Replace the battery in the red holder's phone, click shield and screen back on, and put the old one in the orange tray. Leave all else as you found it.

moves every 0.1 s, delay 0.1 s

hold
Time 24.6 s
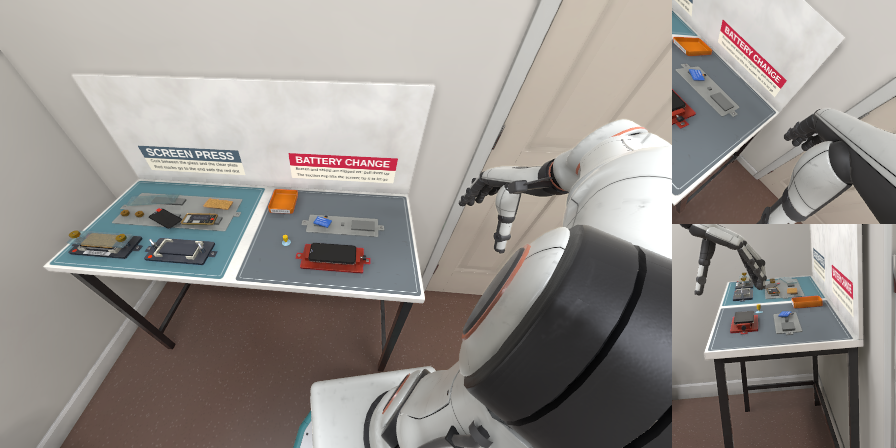C546 R591614363500600499489501599136t521485675i530648677m506649678r482650673l460647646e528533258

R500499500
hold
Re499504499
Re499508499
Re499510499
Re499510499
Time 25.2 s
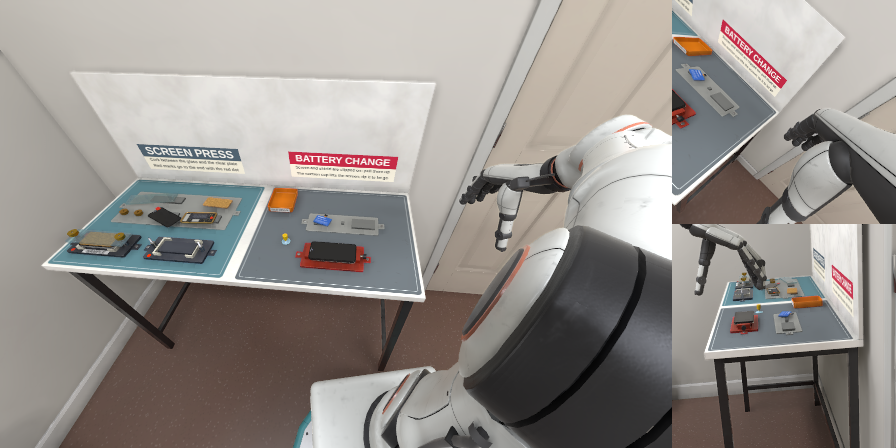C546 R591612363500600499489501599136t521485675i530648677m506649678r482650673l460647646e528533258

Re499512499
R499499499e499514499
Re499516499
Re499517499
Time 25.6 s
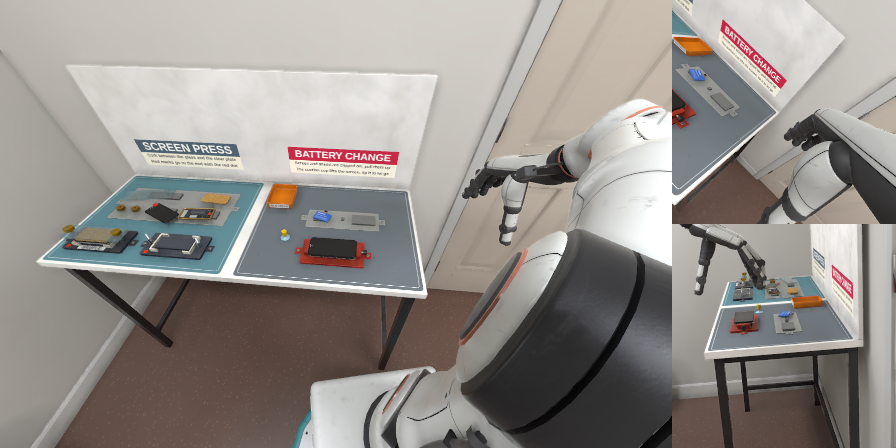C546 R591606363500600499489501599136t521485675i530648677m506649678r482650673l460647646e528533258

Re500518500
R500499500e500520500
Re500521500
Re500521500
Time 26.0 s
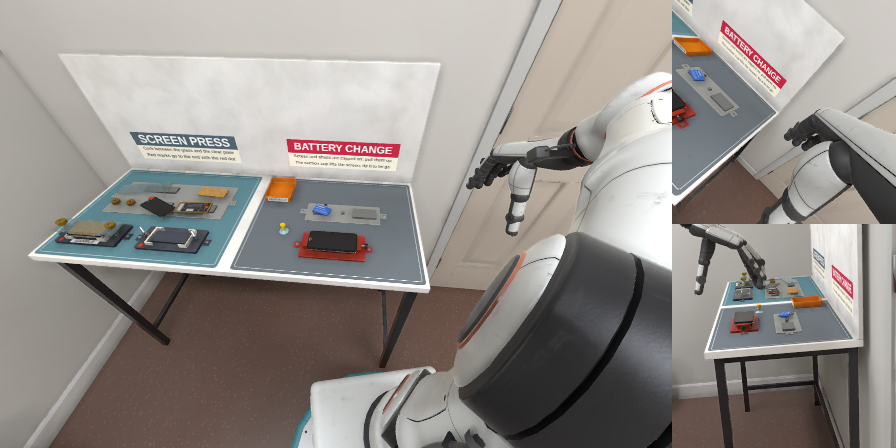C546 R591597363500600500489500599136t521485675i530648677m506649678r482650673l460647646e527533257

Re501521501
Re501521501
Re501521501
Re502521502
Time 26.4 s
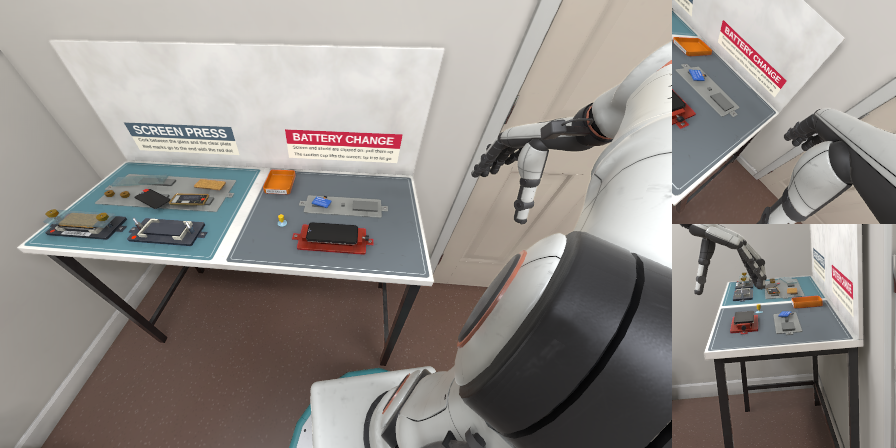C546 R591588363500600500489500599136t521485675i530648677m506649678r482650673l460647646e528533258

Re502521502
Re502520502
Re502520502
Re503521503
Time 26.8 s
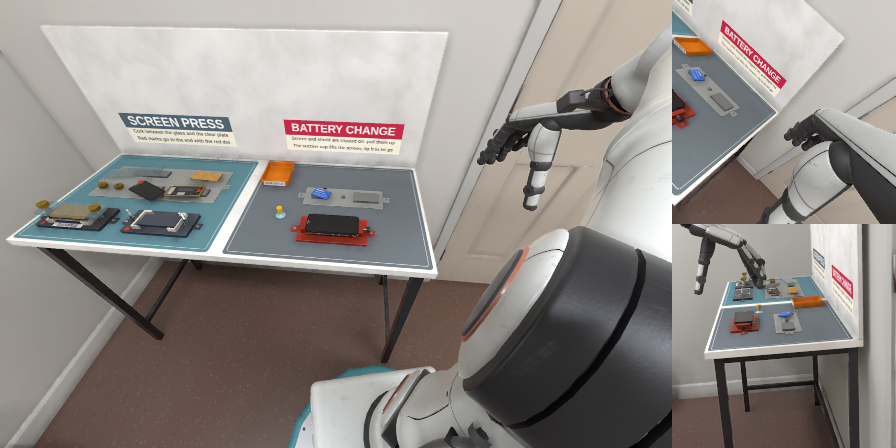C546 R591579363500600500489500599136t521485675i530648677m506649678r482650673l460647646e528533258

Re503521503
R499500499e503520503
Re503520504
R500500500e504520504
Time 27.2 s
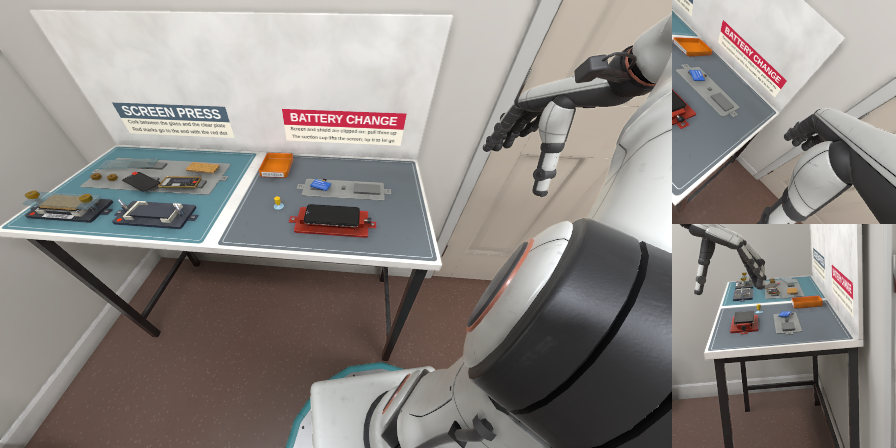C546 R591570363500600499489501599136t521484675i530648677m506649678r482650673l460647646e530533260

Re505520505
Re504518504
Re503514504
Re503510503
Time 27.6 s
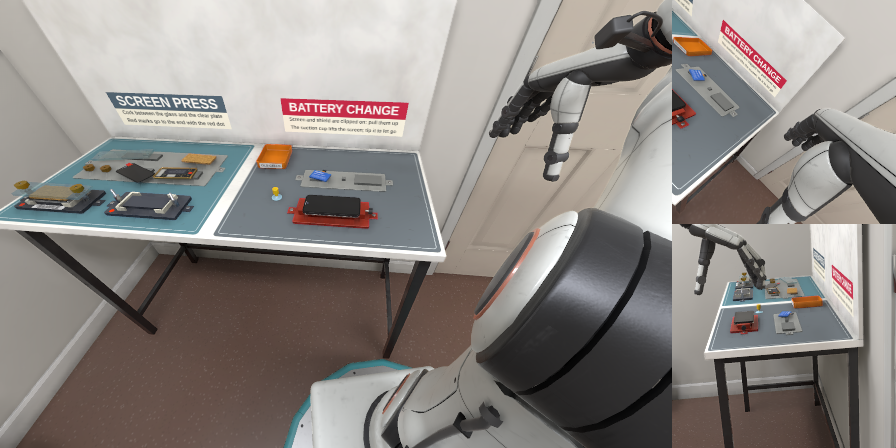C546 R591563363500600500489500599136t521484675i530648677m506649678r482650673l460647646e531533262

R500501499e502509502
Re502507502
hold
hold
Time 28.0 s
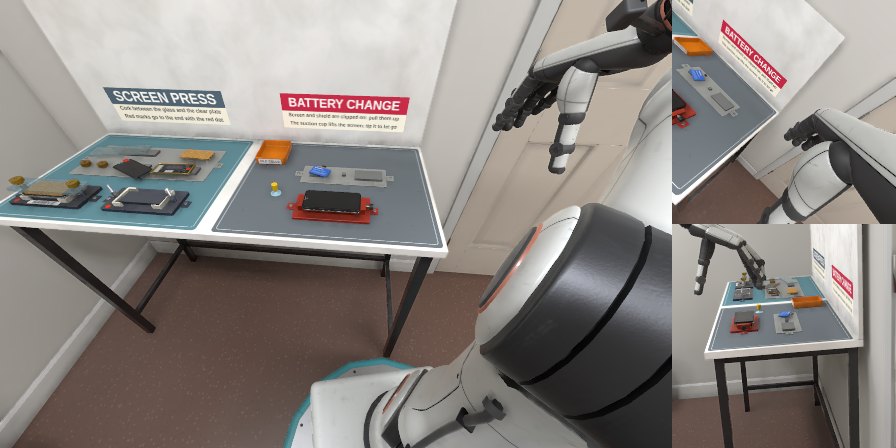C546 R591560363500600499489501599136t521484675i530648677m506649678r482650673l460647646e532533262

hold
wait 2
Ri501500500r500495501
Ri502500500m501500500r500467498l502482507
Ri503500500m502500500r502419471l506440504
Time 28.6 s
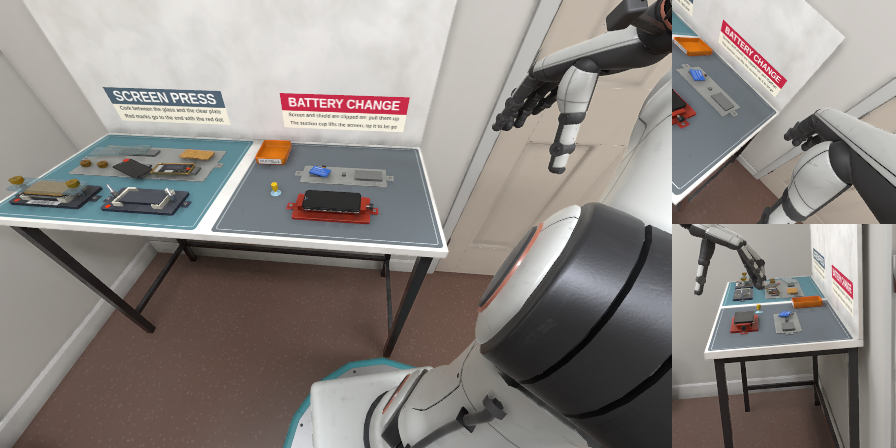C546 R591560363500600499489501599136t521485675i531648677m506649678r482638674l461643648e532533262

Rm503500500r503418436l510413472
Rr503451428l508433436
Rr501488453l503472441
Rr501500483l500498471
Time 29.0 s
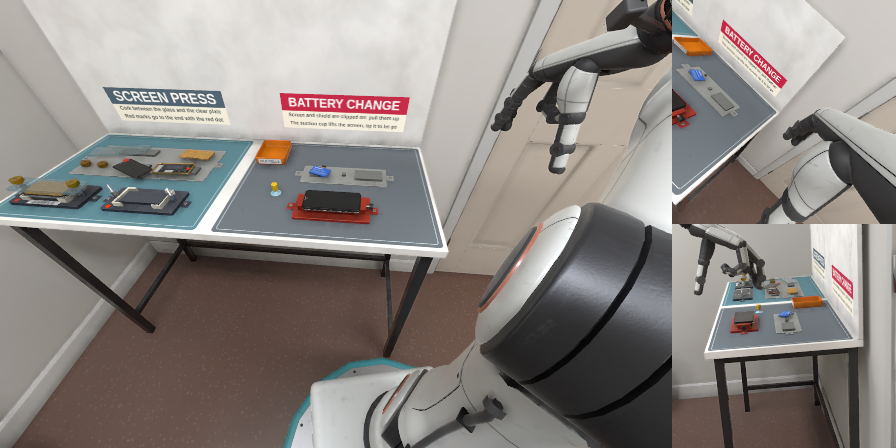C546 R591560363500600499489501599136t521484675i533648677m509649678r486557599l470553595e532533262

Ri501500500l500503492
R496501500t500504501i501493501m500496500r500500498l501501495
R487505501500501500500t500509501i500488501m500491500
R476509503500502500500t500511501i500486500m500488500r500500499
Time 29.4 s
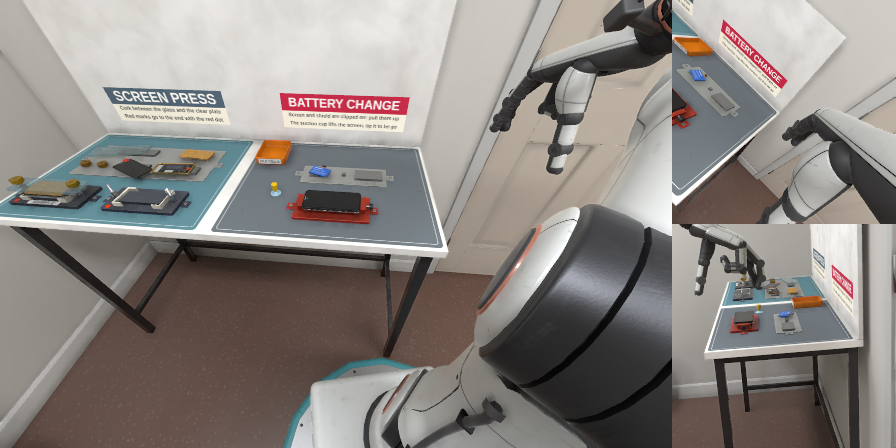C546 R589561364500600499490501599132t521489676i534640678m509645678r486557594l470555585e531533261

R465512504500503500500t500513500i500489500m500488500
R457516505500504500500t500512500i500488500m500488500
R454517505501505500500t500512500i500487500m500488500
R453518505501505500500t500513500i500488500m500488500
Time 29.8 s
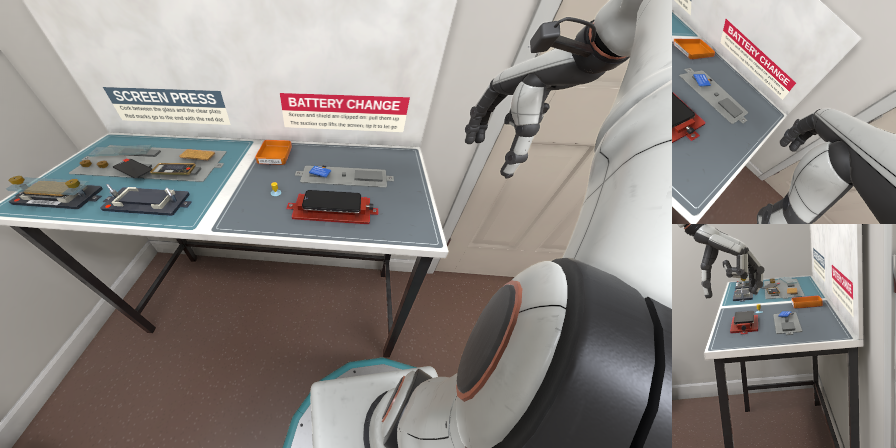C546 R572568366500600499496501600100t522505677i533624678m509629678r486557594l470555585e525534251

R452518505501505500500t500511500i500495500m500489500
R452518505501504500500t500504500i500497500m500495500
R453517505501504501500t500499500i500499500m501500500
R453518505501505501500t500508500i500495500m500496500r500500498l500500498
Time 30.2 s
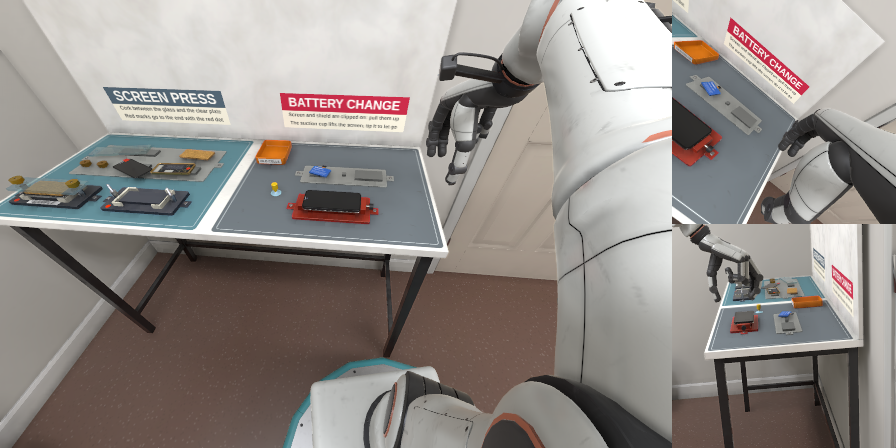C546 R551576369501600499503501600084t522513677i533617678m509620678r486557594l470555585e526536240

R454518505501505501500t500503500i500499500m500498500r500501500l500500499
R457516505500504501500t500508500i500496500m500495500r500500499l500500499
R463514505500503501500t500498500i500502500m500501500r500500501l501500501
R472511504501502501500m500501500
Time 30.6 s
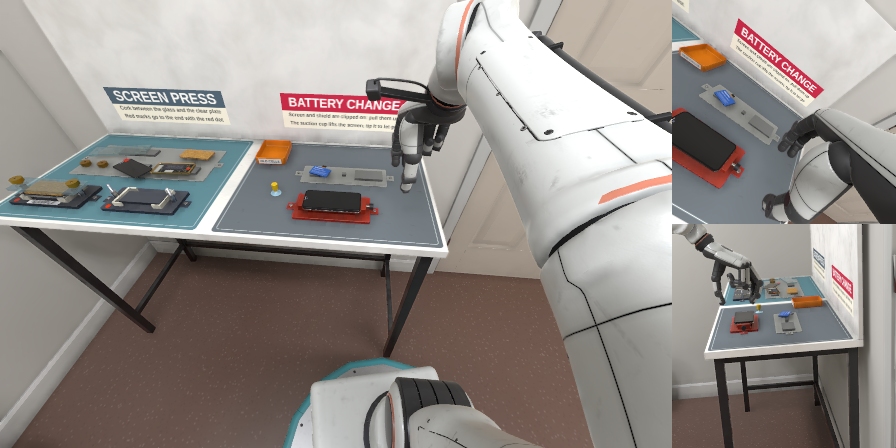C546 R533583371501600499509500600074t522520677i533614678m509616678r486557593l470555584e532537236

R486505501m500501500
hold
R501500500t500499500
hold
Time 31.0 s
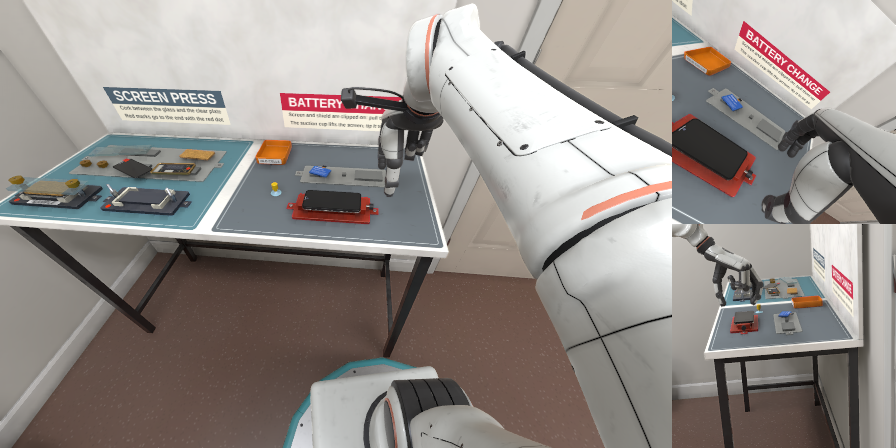C546 R529584372500600500510500599079t522516677i533617678m509617678r486557594l470555585e533537236

R497502501t500499500i500501500m500501500
R485508502t500499500
R472516504499501500500
R462522506
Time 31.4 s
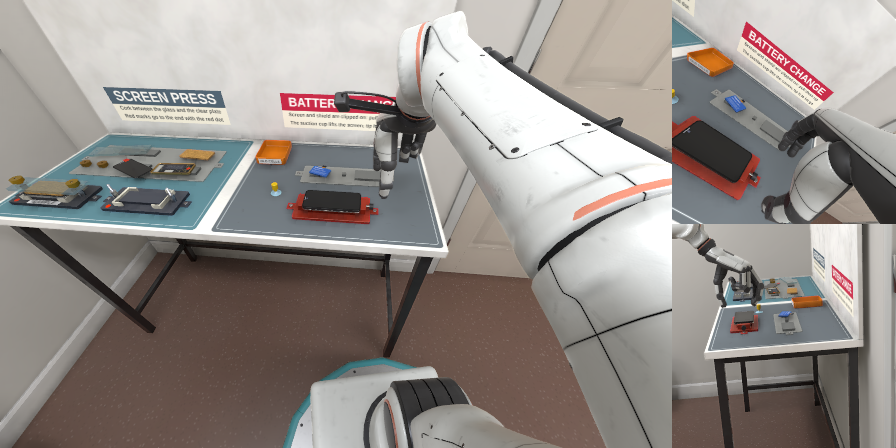C546 R523588373500600500511500599081t521516677i533617678m509618678r486557594l470555585e535536237

R459524506
R464522505
R474515504
R487507502
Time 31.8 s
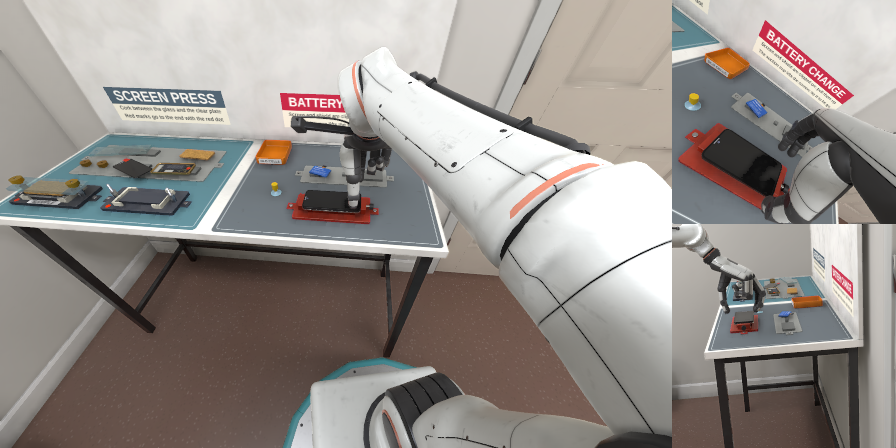C546 R508597375501600499511500599081t521515677i533617678m509618678r486557594l470555585e539535243

hold
hold
hold
hold
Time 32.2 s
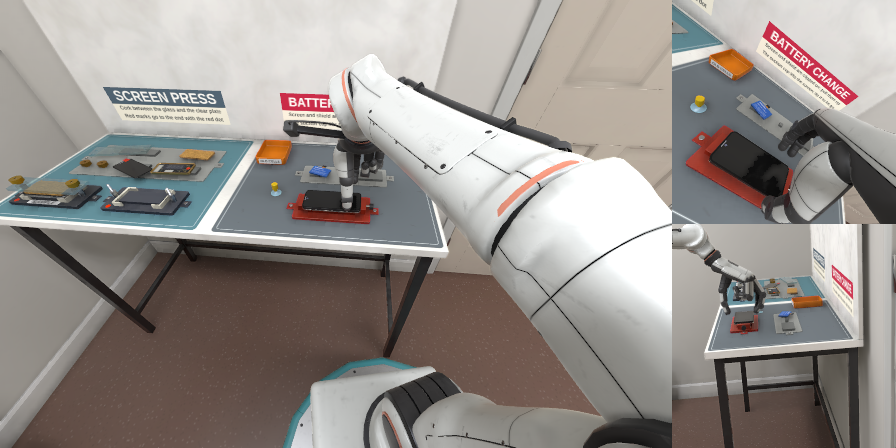C546 R507597375500600500511500599081t521515677i533617678m509618678r486557594l470555585e539535243

hold
R501499499
hold
hold
R499509503
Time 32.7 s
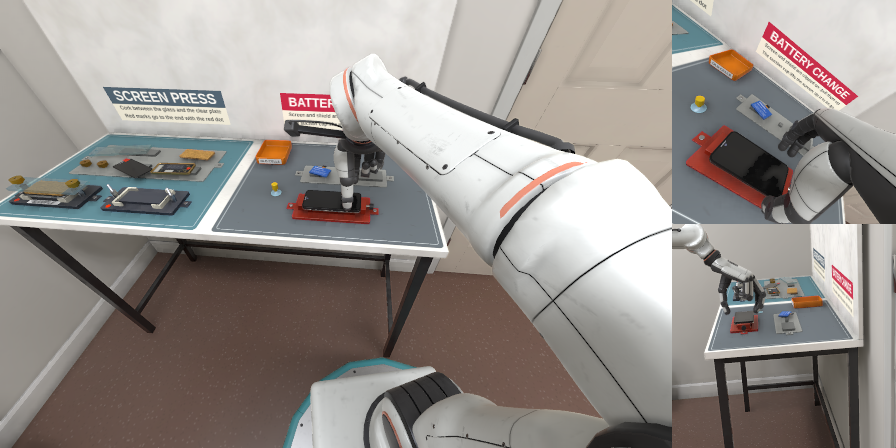C546 R507597375500600500511500599081t521515677i533617678m509618678r486557594l470555585e539535243

R498519505t500503500i500497500m500497500
R498523503t500505500i500495500m500495500
R499518501t500505500i500495500m500495500
R500511500t500504500i500495500m500495500
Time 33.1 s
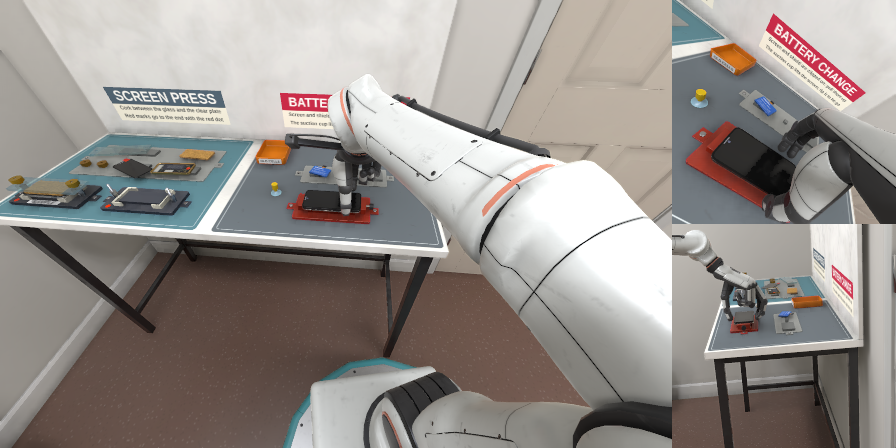C546 R506605376500600499511501599073t522519677i533613678m509614678r486557594l470555585e538535245

Rt500499500i500495500m500495500
Ri500495500m500495500
Rt499500500i500499500m500499500
Rt500510499i500496499m500496499r500500498l500500498
Rt501521498i499491499m500491498r500500496l500500496
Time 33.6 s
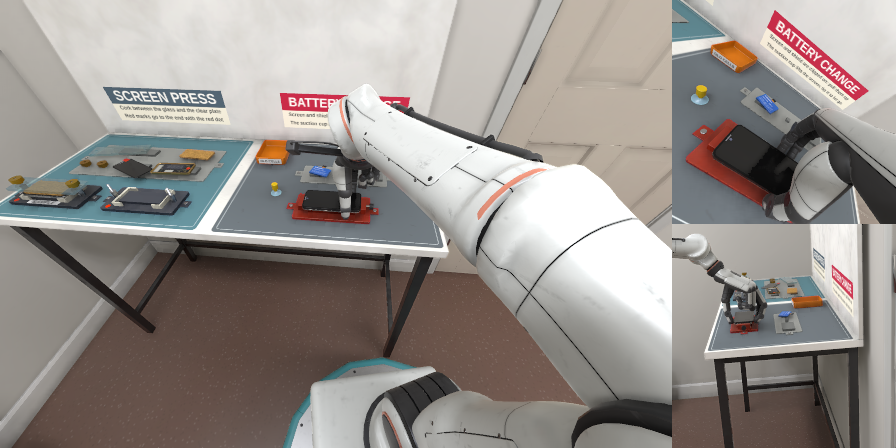C546 R506607376500600500511500599069t521520677i534609678m509610678r486557593l470555584e538535245

Rt502527496i499487498m500487497r500500496l501500496
Rr500500496l501501496
R501498500t502527496i499485498m499486497r500500496l501501496
R501495500r500501496
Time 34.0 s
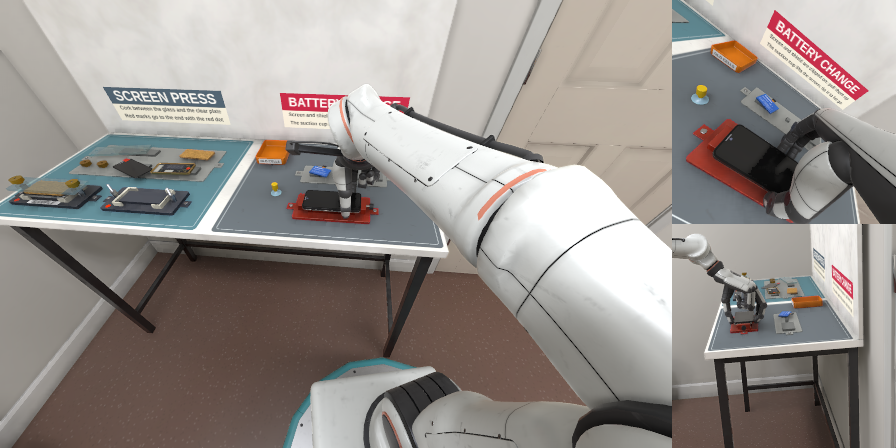C546 R506606376500600500511500599066t521522677i534609678m509609678r486557588l470556579e538535244

R500490500t502527495r500501496l500501497
R500485500m500486496r500501496l500501497
R501484500
R502485501500503500500r499501497l500501497
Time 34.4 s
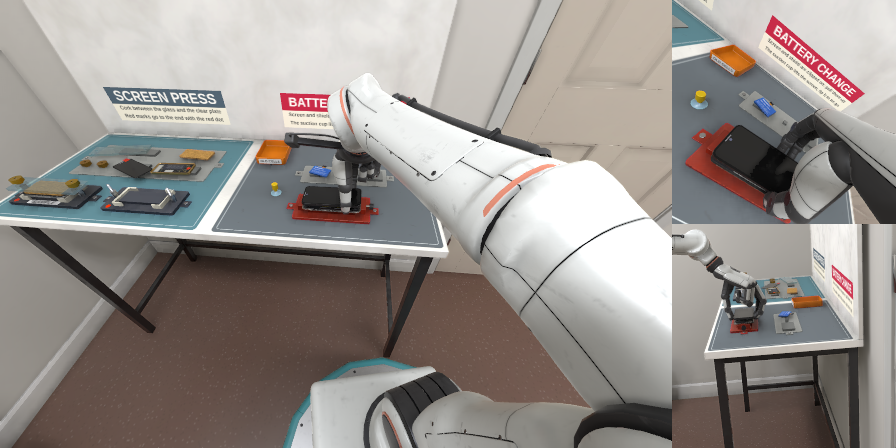C546 R506602376500600500511500599065t522521677i534608678m509608678r486558583l470557575e538535244

R503485503500507500500
R504491507500512500500r499502498l500501498
R506499509499516500500
R507502510499519500500
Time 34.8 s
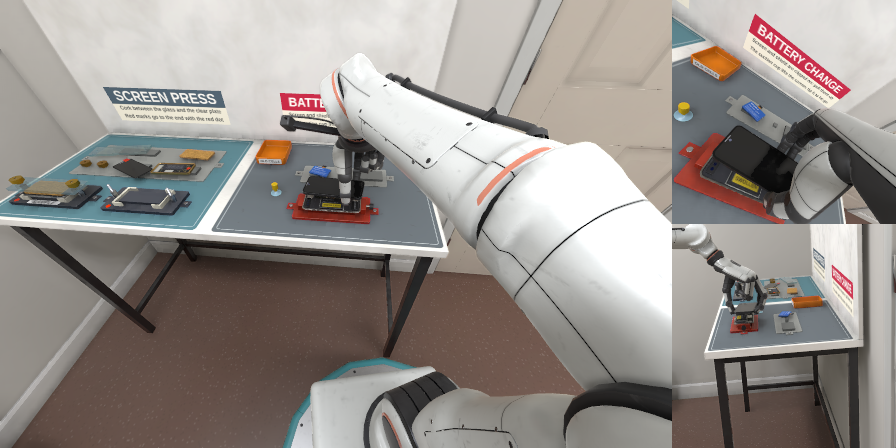C546 R508598379500600500527500596065t522521677i534608678m509608678r486559580l469559573e538534248

R508502511499519499500r500502499l500501500
R508502511499519499500
R508502511499519499500
R507502511499519499500
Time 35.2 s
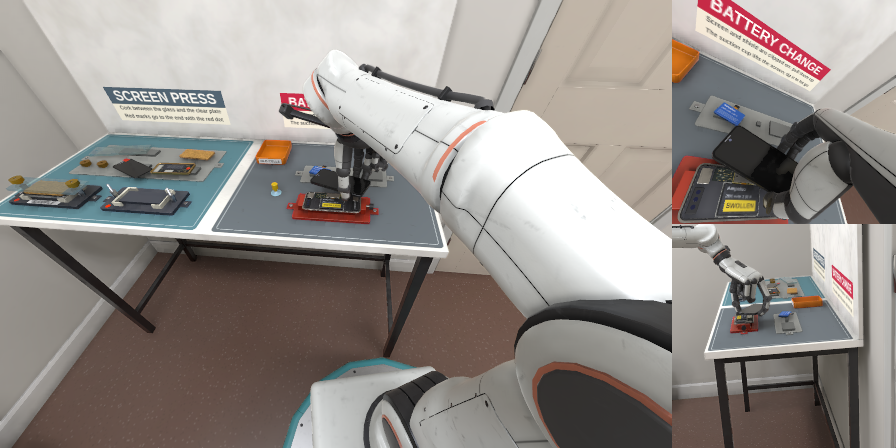C546 R511599384500600499554501584065t522521677i534608678m509608678r486561580l469560572e535533257

R507502511499520499500
R507502510499519499500
R508502510499519499500
R508502510499519499500
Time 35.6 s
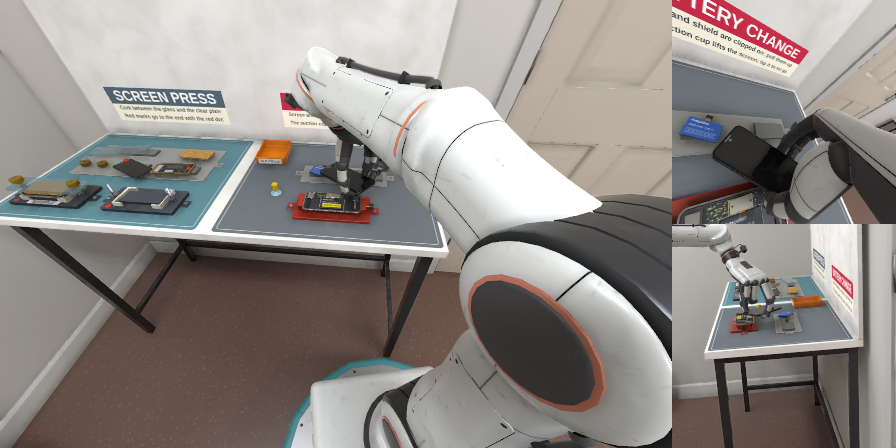C546 R514600388500600497576501565065t522521677i534608678m509608678r486561580l469560572e531533268

R508502511499520499500
R508502511499519499500
R508502510499519499500
R508502510500519500500
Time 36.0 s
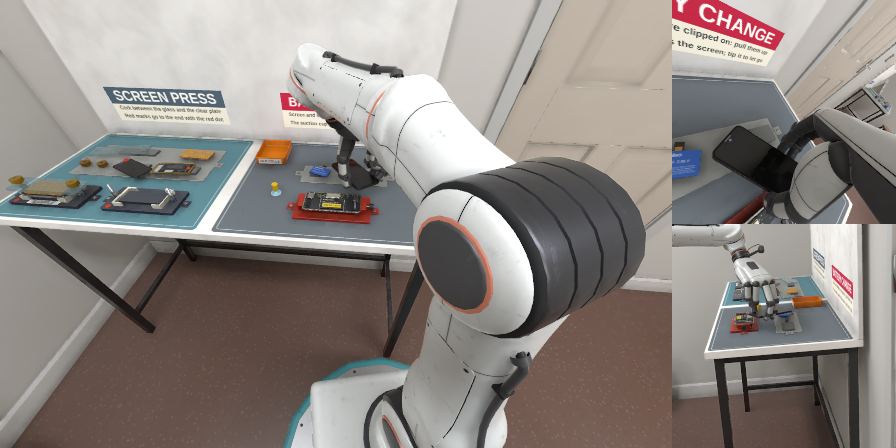C546 R518600393500600497592501539065t522521677i534608678m509608678r486561580l469560572e526535280

R507502510500518500500
R507502510499518499500
R508502511499519499500
R508502511499519500500
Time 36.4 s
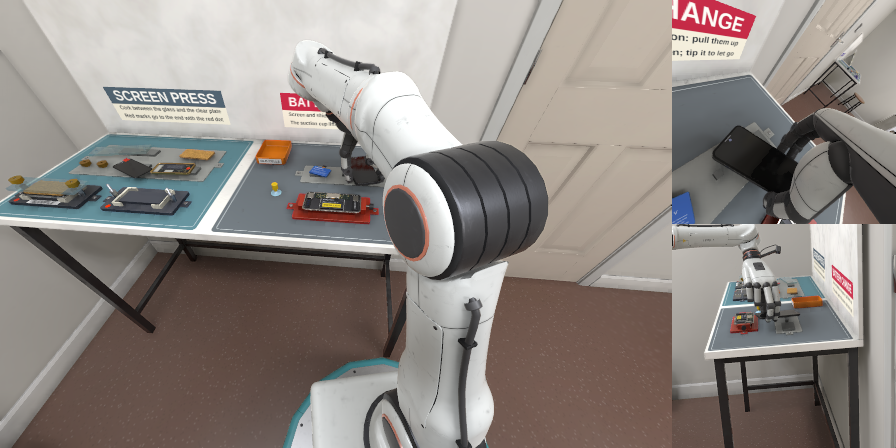C546 R521601397500600496599500512065t522521677i534608678m509608678r486561580l469560572e522538293

R508503510499518500500
R506511507499514500500
R504519504499509500500
R502518501
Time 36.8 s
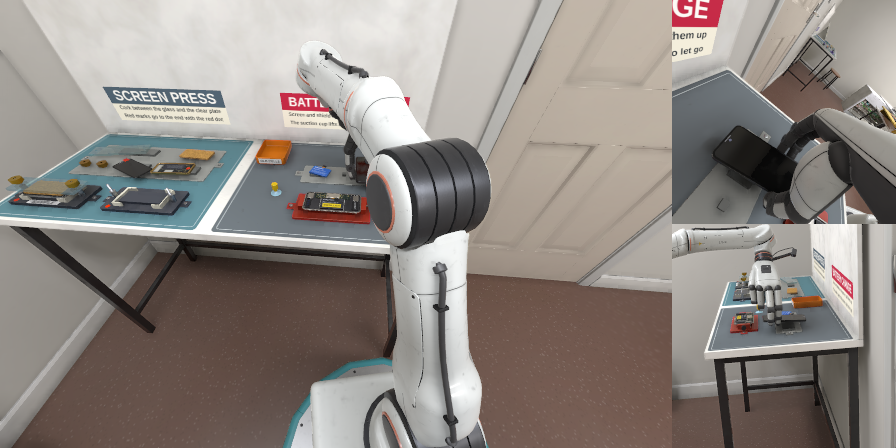C546 R523606401499600495600501490065t522521677i534608678m509608678r486561580l469560572e521543303

R501512499
R500505499
hold
hold
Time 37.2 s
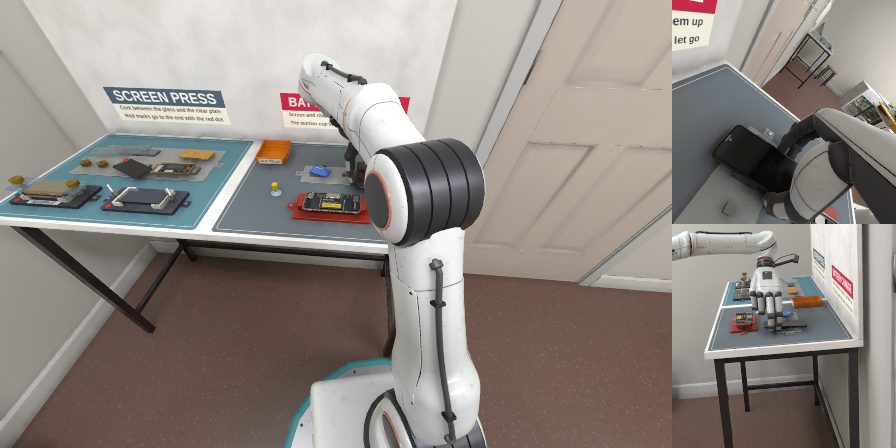C546 R523609401500600495599500489065t522521677i534608678m509608678r486561580l469560572e520543303

hold
R500501499t501514498i499493499m500493498
R500500499t500501500i500499500m500499500
R500499499t500499500i500501500m500501500
R501498499t500499500i500502500m500502500
R501493499500500500500t500499500i500503500m500503500
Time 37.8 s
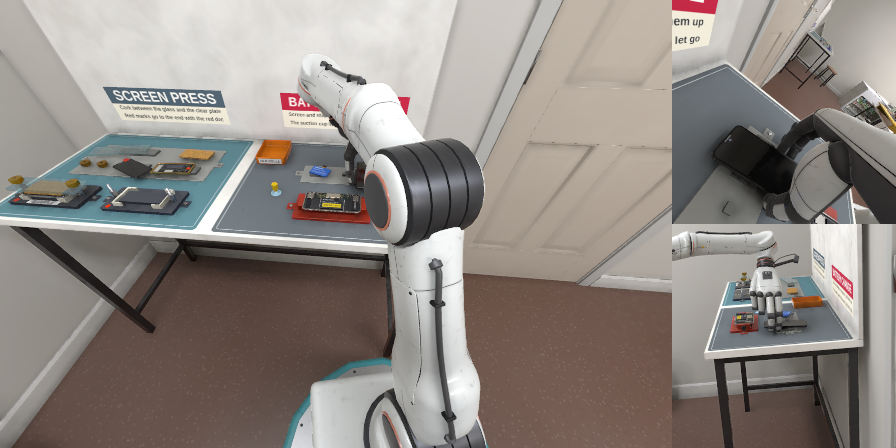C546 R523609401499600495599500490069t521518677i534609678m509609678r486561580l469560572e520543303

R501487499t500498500i500503500m500503500
R500482499t500493500i500509500m500508500r500497504l501497503
R500482499t500495500m500508500r500496505l500498504
R500488499i500506500r500496506l501497508
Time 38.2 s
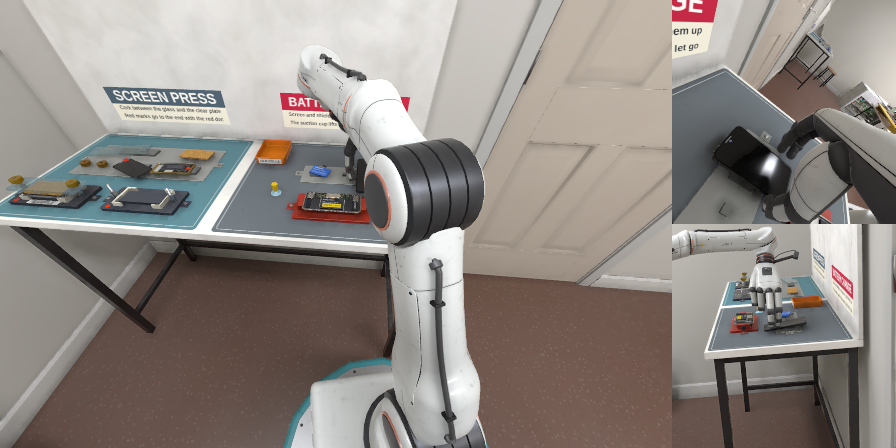C546 R523604401500600495599500490080t521514677i534616678m509616678r486559582l469558574e520543303

Rr500499508l501500505
Rl501500503
Rr500501505l501500502
Rr500500502l500500502
